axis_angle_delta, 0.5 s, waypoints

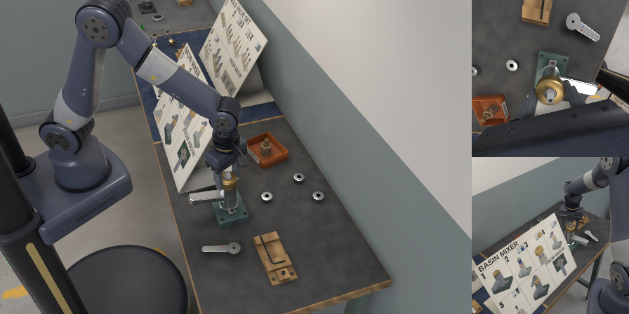R 307 -352 1008, 0 0 -100, -100 -1 0, 53. Base. Camera -256 -941 1870, 51 51 -69, 70 -72 -1

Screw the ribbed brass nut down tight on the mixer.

position: 0.0 0.0 -0.1; rotation: 0.00 0.00 -1.00 62.3; gripper: 4.4
base: 0.0 0.0 0.0
